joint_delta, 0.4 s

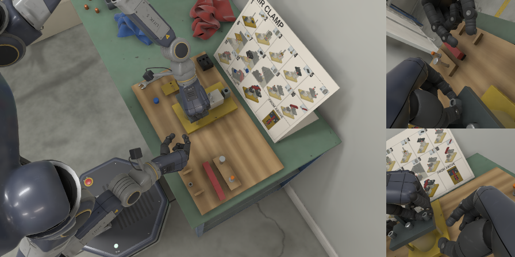R joints -18 -39 0 121 -12 -14 85, 373 -89 139, 50 73 -47, 82 -57 0, 10, tips 15 29 124, 15 64 125, 6 43 74, -10 40 66, -21 39 59. L joints 3 105 -147 81 17 23 60, 465 -37 118, 21 -5 -98, 25 97 0, 1, tips 16 -36 124, 16 -59 125, 7 -45 63, -10 -42 56, -22 -42 51. Torso joints 696. Base. Camera 267 -411 1049, 16 33 -93, 88 -48 -2

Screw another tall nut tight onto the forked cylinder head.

R499500501501501499500501t500501500i500500500m500500500r500500499l500500500 L512508534596547271620503t500503500i499497500m500500500r500500500l501501501 B500500500
